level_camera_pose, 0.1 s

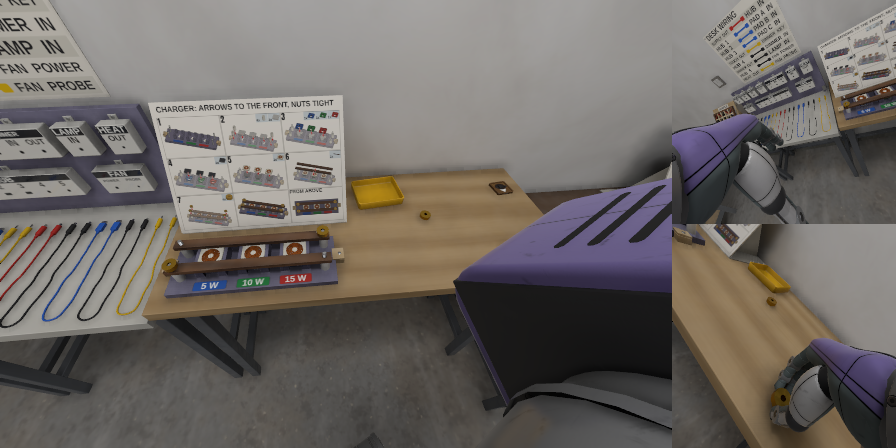R 440 487 322, 0 100 0, -47 0 88, 20, tips 15 29 124, 24 63 125, 6 64 126, -10 42 57. L -389 126 -133, 0 100 0, 53 0 -85, 96, tips 15 12 123, 21 -106 124, 4 -106 125, -13 -107 122. Base. Head -32 49. Camera 503, 0 75 66, 100 0 0
R610622331500600500453500588020t500500500i500500500m500500500r500500500 L403531217500600500553500415096t500500500i500500500m500500500r500500500 B500500500 E500500

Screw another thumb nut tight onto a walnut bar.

R604617330500600500449500586005t501513497i499495499m500494498 E501500
